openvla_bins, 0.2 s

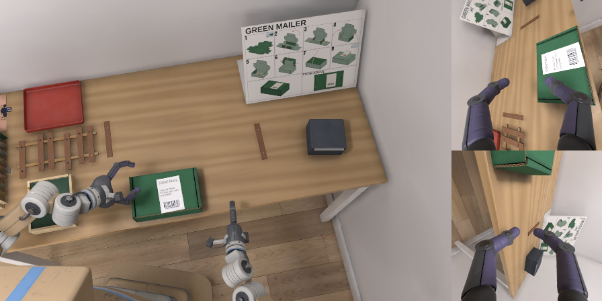R 22 186 1368, -4 -64 77, -7 -76 -64, 23, tips 0 -20 146, 0 19 147. L -277 83 1295, 58 -30 76, 18 95 24, 61, tips 0 40 146, 0 -38 147. Base. Camera 1438, 0 -35 -94

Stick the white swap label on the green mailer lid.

done
